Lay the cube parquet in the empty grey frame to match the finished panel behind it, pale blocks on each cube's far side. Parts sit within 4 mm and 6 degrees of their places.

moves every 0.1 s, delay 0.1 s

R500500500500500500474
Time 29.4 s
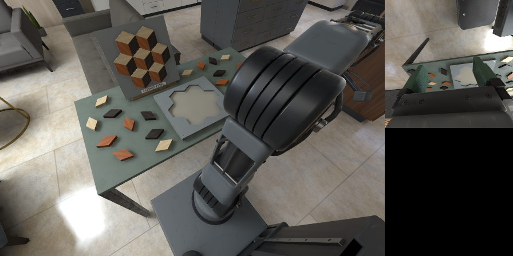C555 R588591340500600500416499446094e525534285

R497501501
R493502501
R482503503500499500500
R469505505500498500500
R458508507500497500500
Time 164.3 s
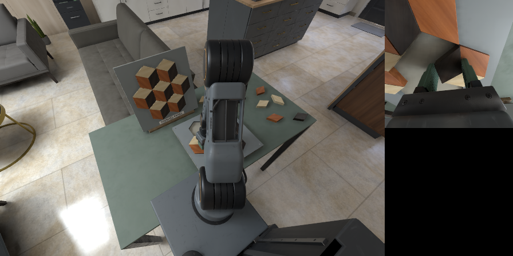C555 R517682351500600499415499448051e517550327

hold
hold
hold
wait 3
R500497500
R498492500500501500500
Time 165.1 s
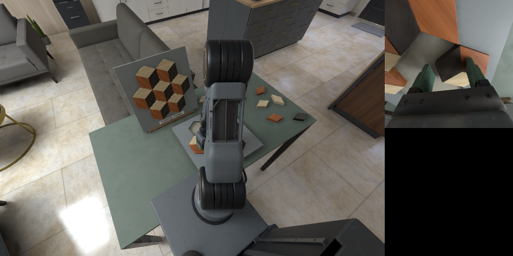C555 R517682351500600499415499448068e517550327

R490487500500503500500
R480485499500506500500
R465487499500510500500
R454490499500514500500
R446494499500516500500
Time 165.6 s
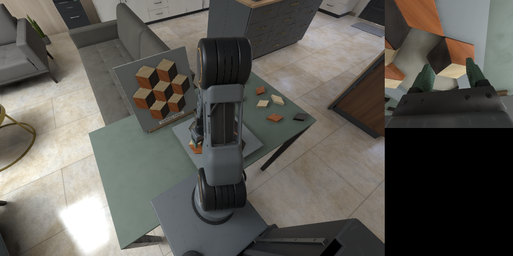C555 R506676351500600499409500458068e510546321

R443498498500517500500
R443500498500517500500
R443500498500517501500
R443500499500517501500
R443501499500517501500
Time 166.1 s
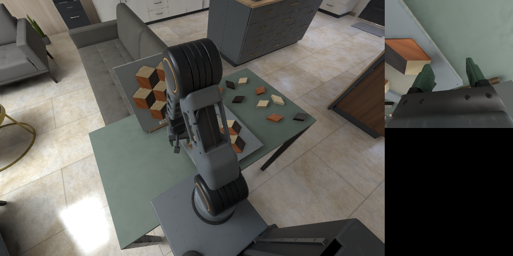C555 R478674350501600499401501487068e494548318

R443501499500517501500
R443500498500517501500
R442500498500517501500
R443501499500517500500
R443503499500517500500
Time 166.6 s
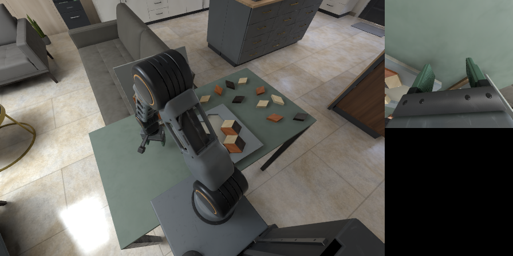C555 R448675349501600499402501517068e480555316

R444505499500517501500
R446508498500516501500
R450511499500515501500
R459513499500513500500
R470513499500510500500
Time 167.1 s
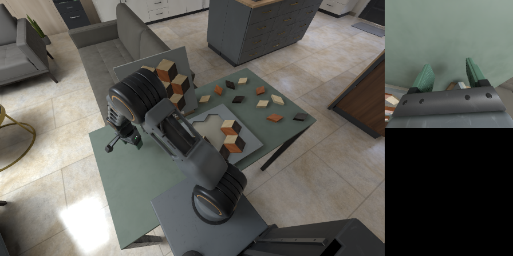C555 R421679348501600499411501545068e466567316

R482510500
R491507500500502501500
R497503501
hold
hold
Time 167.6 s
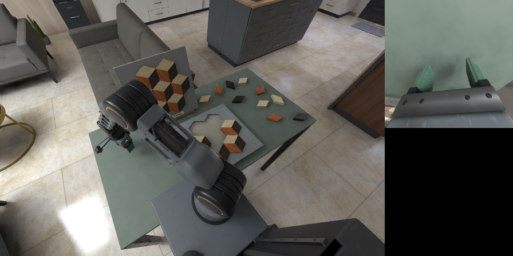C555 R414682348500600499414501551068e463571316

hold
hold
R500493500
R500483500
R500472502500497500500
R500465505500494500500
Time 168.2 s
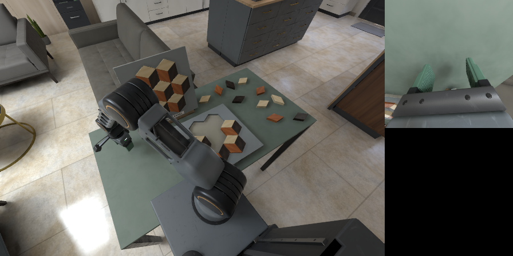C555 R414676348500600499413501550068e465567315

R500464508500489500500
R501467511500485500500
R501478512500483500500
R500489513500482500500
R500498512500483500500
